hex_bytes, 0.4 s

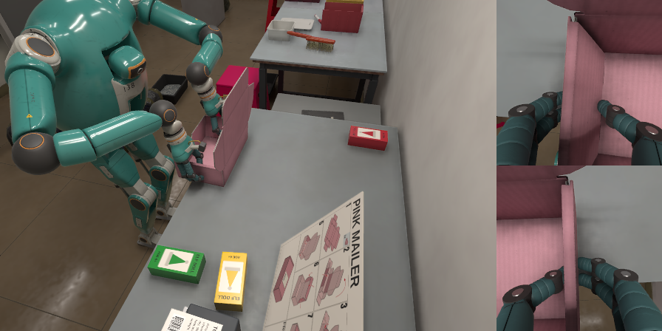R -182 693 658, 27 96 -9, -29 -1 -96, 3, tips 0 -17 143, 12 4 144, -12 3 144. L -108 690 893, 30 95 2, -28 10 -95, 32, tips 0 32 145, 12 -17 147, -12 -17 147. Base. Camera 726, -2 70 71, 100 3 0

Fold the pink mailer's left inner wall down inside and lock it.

800800800800800800FFF8008008008008008008008008008017C68067417FF7EDFFF8006AF79180090378C800909796800800800
